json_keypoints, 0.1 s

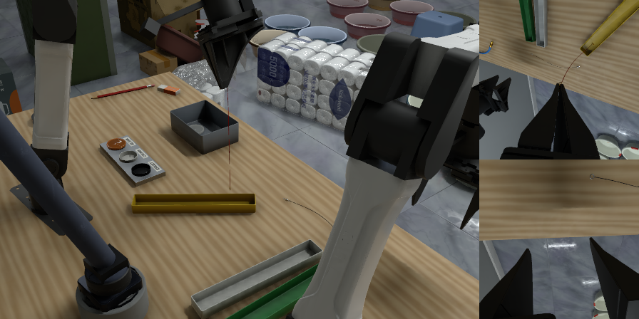R 398 -294 121, 0 1 -100, 2 100 1, 75. L 291 60 254, -1 -48 -88, 35 82 -45, 3. Camera -242 -489 609, 60 57 -55, 69 -72 0
{"right": {"points": [397.8, -295.9, 240.9, 396.9, -341.7, 120.3, 398.6, -246.8, 121.5]}, "left": {"points": [291.8, 117.7, 359.3, 295.0, 69.1, 249.0, 287.1, 50.5, 259.3]}}

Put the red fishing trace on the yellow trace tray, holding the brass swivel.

{"left": {"points": [291.8, 117.6, 359.2, 294.5, 68.0, 249.5, 287.6, 51.6, 258.6]}}
